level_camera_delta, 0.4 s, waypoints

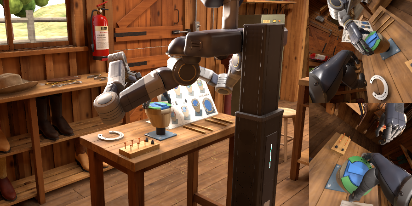R 14 442 1647, 1 100 -3, -85 -1 -53, 96, tips 15 -25 117, 21 116 119, 4 116 121, -13 112 119, -28 106 101. L -118 377 1570, -19 95 25, -59 9 -80, 20, tips 17 -22 106, 17 -72 107, 6 -44 74, -10 -40 66, -21 -39 60. Base. Camera 1394, 0 25 97, 100 1 0

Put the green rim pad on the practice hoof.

R500499501500500500500t501492494i500510492m500510492r500512491l500511491 L478580517483559497501t500500500i500500500m500500500r500500500l500500500 B500500500
